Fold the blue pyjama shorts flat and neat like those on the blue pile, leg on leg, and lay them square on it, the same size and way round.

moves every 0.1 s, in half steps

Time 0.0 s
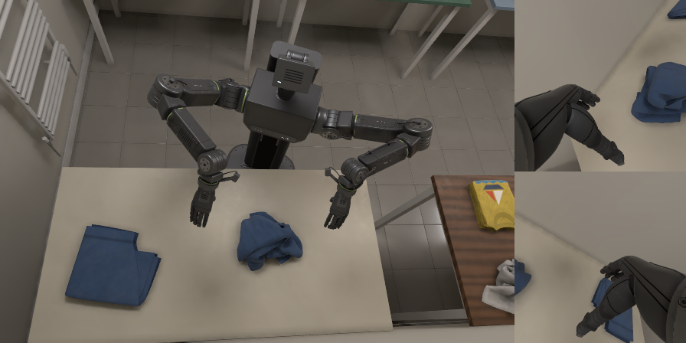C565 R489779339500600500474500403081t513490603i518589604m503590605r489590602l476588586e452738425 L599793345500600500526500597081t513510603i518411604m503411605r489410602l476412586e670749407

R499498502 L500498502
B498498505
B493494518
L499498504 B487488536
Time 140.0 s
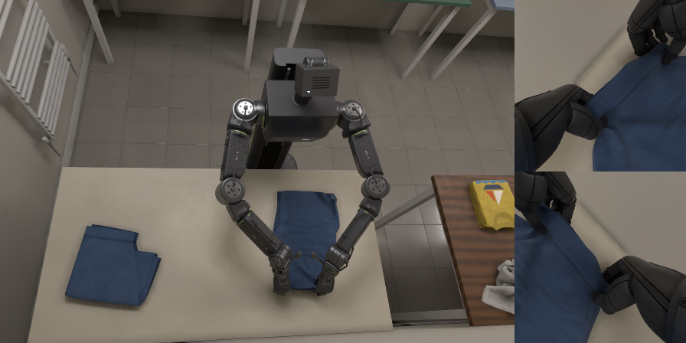C565 R566858290504600506521505402004t514533602i518549604m503549604r490548603l477549592e508793363 L600858290496600506517495598003t514461600i518445605m504446604r489449602l476448592e645791372

Rt503523488i499482493m501491497r500496499l500496500 L502502510500500500500r500501500l500502500
R499500506t502524488r500496499 Lt502481489
R499500506m500490496r500496499l500497500 Lr500501500
Ri496481492m500490496 Lm501508497
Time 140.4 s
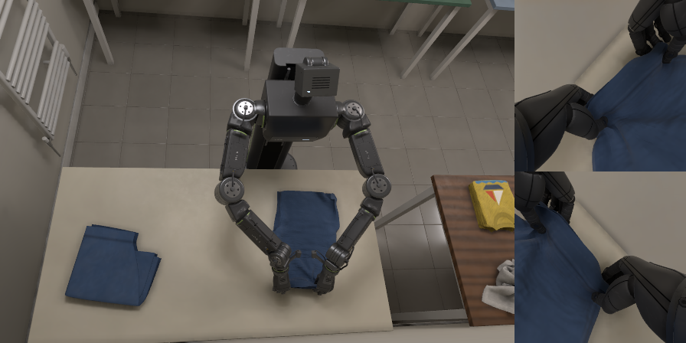C565 R566858291504600506521505402003t513534602i519549605m504549605r489544602l476545592e507793363 L601858291496600506517495598003t515461600i519445605m503447604r489450602l476449592e646791372

Rt504525487r500497500l500498500 L499502504i498519493
R499502502m501489496
Ri496480491l501498500 Lm500509497
Rt503526486r500498500
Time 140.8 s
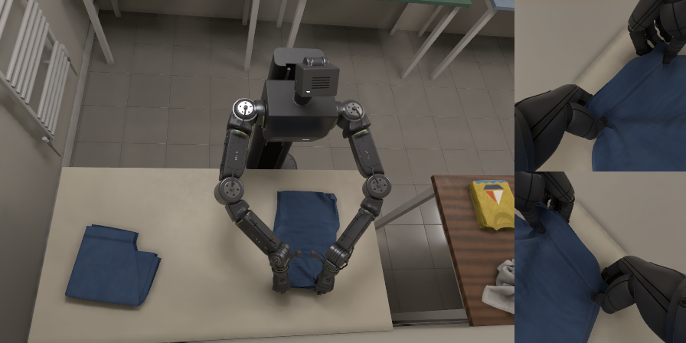C565 R566858291504600506521505402002t513533602i520548606m504548605r489542603l477543592e507793363 L600858291496600506517495598003t514461600i517444605m503447605r489451602l476450592e646791372

Rm500489495 Lt502480489r500501500
Ri497479491
R499500502 L501500504
R499490504t505527486 L501492506
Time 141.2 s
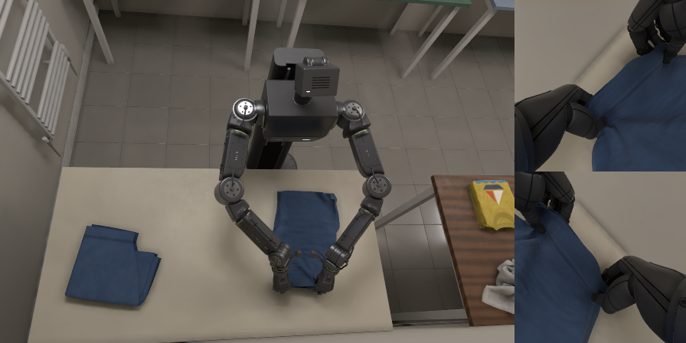C565 R566858291504600506521505402002t512533602i519548606m502547605r489541603l477542592e507793363 L600858291496600506517495598002t514461600i517444605m503447605r489452602l476450592e646791372

R498480509m502489495r500498499l500499500 L500480508i500520493
R498466511t505528485i497479490 L500466510
R497456515m502489495 L499454515l500501500
R498448519 L498448519
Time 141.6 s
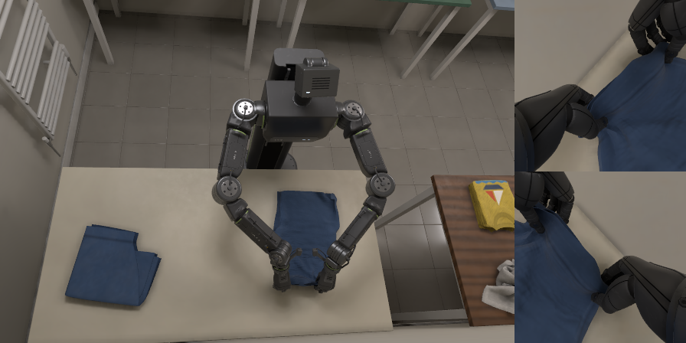C565 R565854292504600506521505402003t513532603i519547606m504547606r489540602l477541592e505790363 L601854292496600506517495598002t514461601i517445605m503448605r489452602l476450592e649788372

R499442523 L497444523
R498440525 L498440525
R496436528 L499438529
R497436532500498500500e476462504 L498436533498500500500e528460512
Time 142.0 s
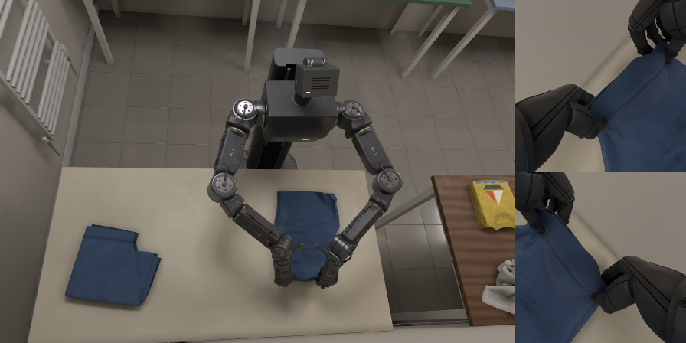C565 R565844295504600506521505402003t513532603i519547606m505547606r489540602l477541592e501786364 L600844296496600506517495598002t514461601i517445605m503448605r489452602l476450592e653783374

R496436536498498500500 L499436539r500501500
R498438542496498499500 L498436544496500501500
R497440546496498499500 L499440548496500501500
R497442548496496499500 L497442548496500501500t502479488
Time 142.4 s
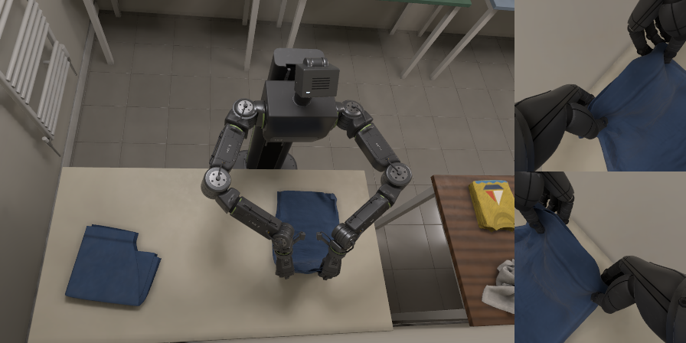C565 R565834301504600504522503402003t513532603i519547606m505547606r489540602l477541592e495779365 L600834302495600503517497598002t514461601i517445605m503448605r489453602l476451592e659776377

R497446548 L498446550
R497452546 L498450550498500500500
R496456544498498499500 L497456548498500500500m501509497
R498462542 L498462544498500500500
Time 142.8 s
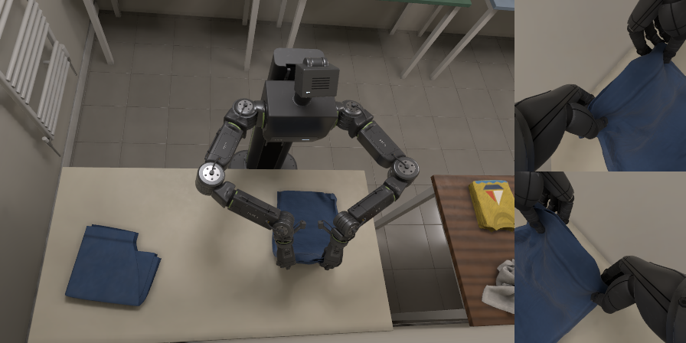C565 R564826309505600502523501403003t513532603i519547606m505547606r489540602l477541592e490775367 L600826310495600502517499599002t514461601i517445606m503448605r489453602l476451592e664772380

R499468537498498499500 L497468538498500500500e515480513
R498478525 L498478525i499520493m500509496e511482510
hold
hold
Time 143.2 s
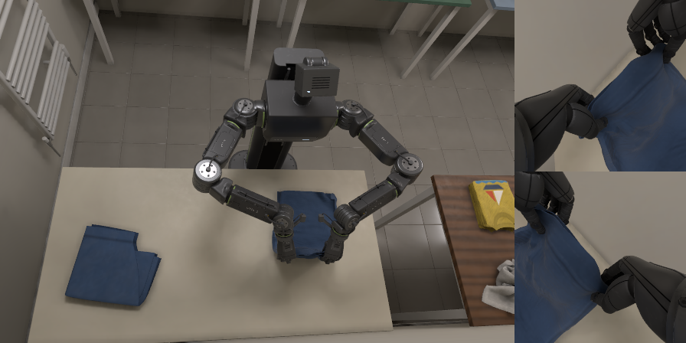C565 R564822313505600501524500403003t513532603i519547606m505547606r489540602l477541592e487773369 L599822314495600501517500599002t514461601i516445606m503448605r489453602l476451592e666769382

L500498502i500521492l500501500
hold
hold
hold
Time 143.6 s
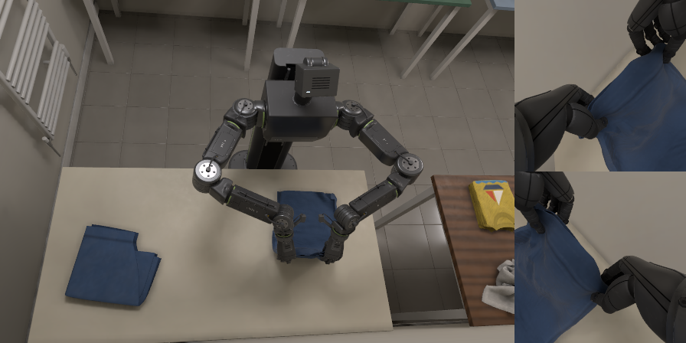C565 R564822313505600501524500403003t513532603i519547606m505547606r489540602l477541592e487773369 L599822314495600501517500599002t514461601i516445606m503448605r489453602l476451592e666769382

B497500500
B487500500
B472500500
B458500500
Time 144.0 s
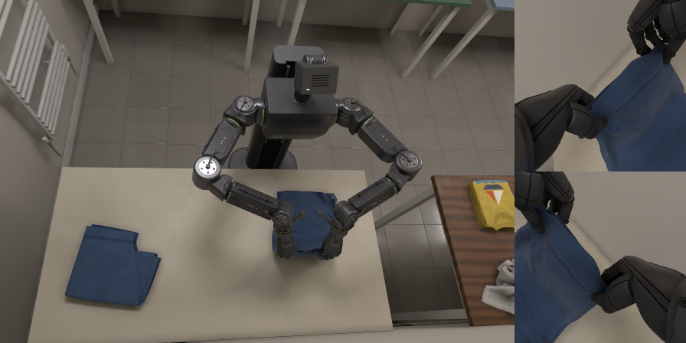C565 R564823319505600502524501403003t513532603i519547606m505547606r489540602l477541592e487773374 L599822320495600501517499599002t514461601i516445606m503448605r489453602l476451592e666769387

B447500500
B440500499
B437500499
B439500500
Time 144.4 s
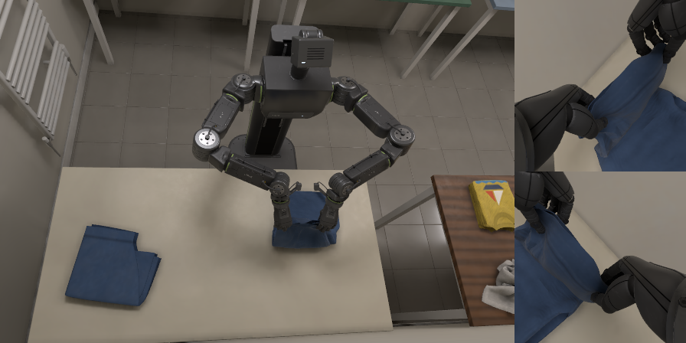C565 R562822346505600501524500403003t513532603i519547606m505547606r489540602l477541592e485773398 L597821347495600501517500598002t514461601i516445606m503448605r489453602l476451592e665769411

B444500500
Rt504529485 B452500500
B464500500
B478500500
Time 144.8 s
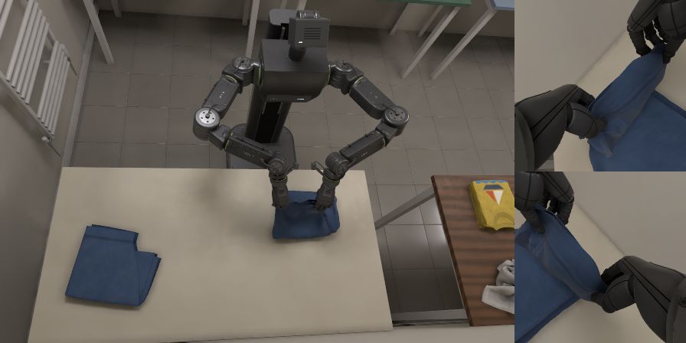C565 R561821365505600501524499403003t513532603i519548606m505547606r489540602l477541592e484773418 L596821366495600501517500598002t514461601i516445606m503448605r489453602l476451592e663769431

Ri497478490m499488494r501499500l500499500
hold
hold
Rt505530484i497477490r500499500
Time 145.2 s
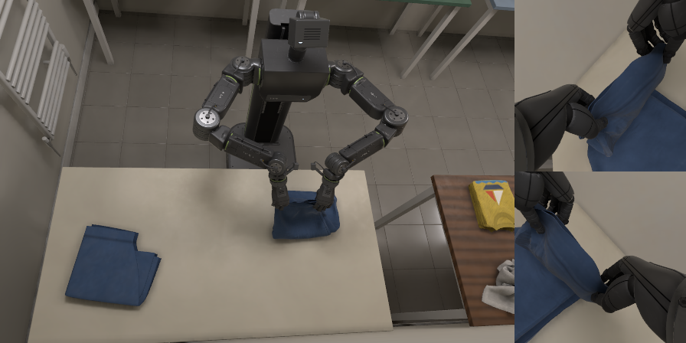C565 R561823364505600502524500403002t512532603i519547606m501546606r490539602l477540592e484773420 L596822365495600501517500598002t514461601i516445606m503448605r489453602l476451592e663769433

hold
R500494508
Rm503488495
hold
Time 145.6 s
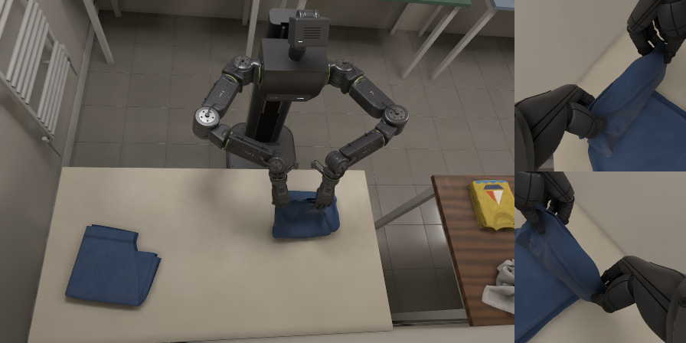C565 R561822365505600501524500403003t512531604i518547607m501546606r489539602l477540592e484773420 L596821366495600501517500598002t514461601i516445606m503448605r489453602l476451592e663769433

hold
Rt505532483i497477489
hold
hold
